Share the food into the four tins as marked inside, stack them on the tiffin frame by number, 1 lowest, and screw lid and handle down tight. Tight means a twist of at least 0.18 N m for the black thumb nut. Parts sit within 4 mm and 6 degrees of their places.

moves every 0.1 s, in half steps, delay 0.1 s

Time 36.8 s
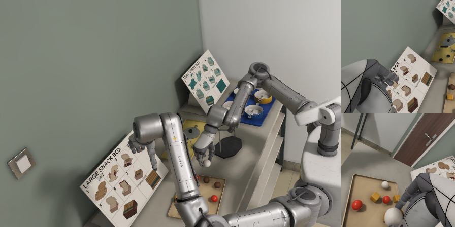C534 R502756519499600500420499440019t514525634i516573636m507547574r490544566e584698598 L450687458500600501551500414104t509510633i525388635m507387635r489387631e494698384

R539450603502516499500
R539450603501516497500
R539452603499516498500
R539454603500518500500e582490520
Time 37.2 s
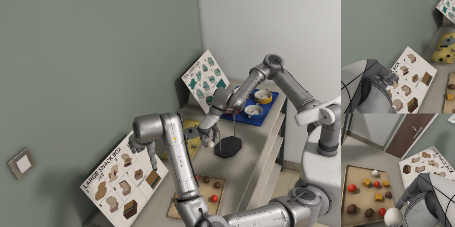C534 R511745542500600500413500450019t514525634i516573636m507547574r490544566e607694607 L450686458500600501551500414104t509510633i525388635m507387635r489387631e494698384

R540460605502518499500e580490514
R540466607502518499500e574498512
R539480609501516497500e568508513
R540492611499516498500e566512511
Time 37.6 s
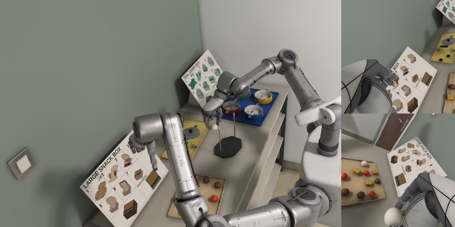C534 R519737564499600500408499462019t514525634i516573636m507547574r490544566e625694610 L450686458500600501551500414104t509510633i525388635m506387635r489387631e494698384

R539506609500518500500e562514509
R541514608502518499500
R540526605502518499500
R539532603502516499500
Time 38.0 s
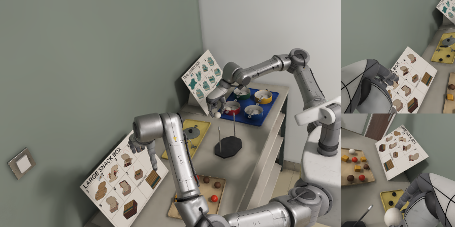C534 R526739587500600499404500473019t514525634i516573636m507547574r490544566e638697612 L450686459500600501551500414104t509510633i525388635m506387635r489387631e494698384

R538538601502516499500
R538540601502516499500
R538542601500516500500
R538542601500518500500e528512499
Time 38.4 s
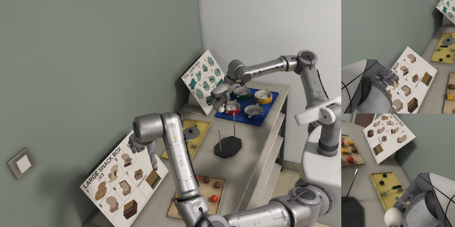C534 R534747609500600500401500485019t514525634i516573636m507547574r490544566e648702613 L450686459500600501551500414104t509510633i525388635m506387635r489387631e494698384

R538542601502518499500e523510499
R537538599502516499500e515510500
R537540599502514499500
R538540601503514501500
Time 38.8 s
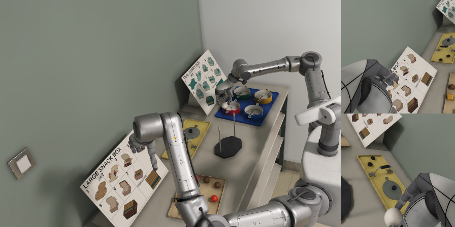C534 R542756630500600499400500497019t514525634i516573636m507547574r490544566e652704612 L450686459500600501551500414104t509510633i525388635m506387635r489387631e494698384

R538538601503516501500
R537538599502516499500
R537540599502514499500
R535542598500512500500
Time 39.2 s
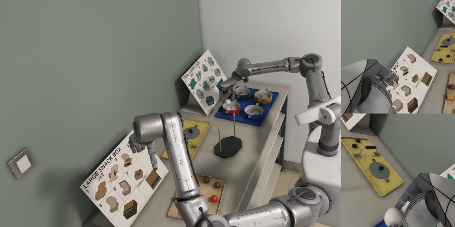C534 R549765652500600499400500507019t514525634i516573636m507547574r490544566e652708613 L450686459500600500551500414104t509510633i525388635m507387635r489387631e494698384

R535546594501512502500e474518511
R532550586503512501500
R524546562504510498500
R515538535502506499500
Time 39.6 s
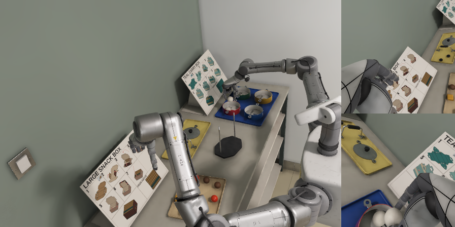C534 R555774669500600499401500515019t514525634i516573636m507547574r490544566e649711615 L450686459500600500551500414104t509510633i525388635m506387635r489387631e494698384

R505520513
hold
hold
hold
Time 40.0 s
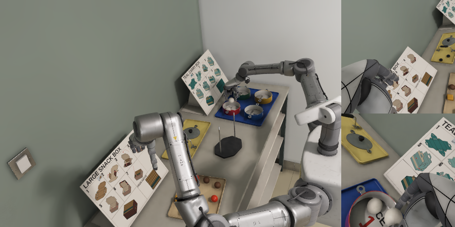C534 R557780675500600499401500517019t514525634i516573636m507547574r490544566e647713616 L450686459500600500551500414104t509510633i525388635m506387635r489387631e494698384

hold
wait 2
R500496496
hold
R500496496
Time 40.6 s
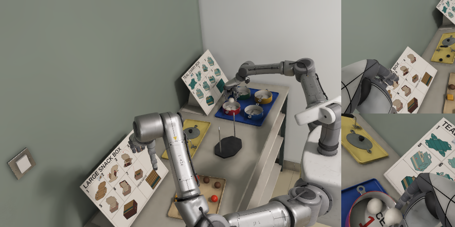C534 R557780674500600500402500517019t514525634i516573636m507547574r490544566e647713616 L450686459500600500551500414104t509510633i525388635m507387635r489387631e494698384

hold
hold
R501512497
R501528497
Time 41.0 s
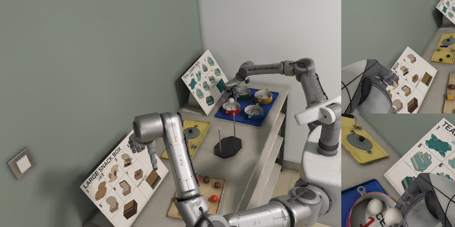C534 R557780674500600500402500517019t514525634i516573636m507547574r490544566e647713616 L450686459500600500551500414104t509510633i525388635m506387635r489387631e494698384

R501542497
R499544498
R501538497
R501526497
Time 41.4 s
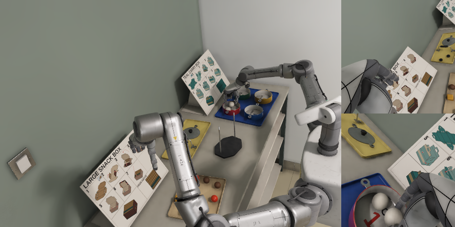C534 R557790674500600499402500517019t514525634i516573636m507547574r490544566e646717617 L450686459500600500551500414104t509510633i525388635m506387635r489387631e494698384

hold
R501500497
hold
hold
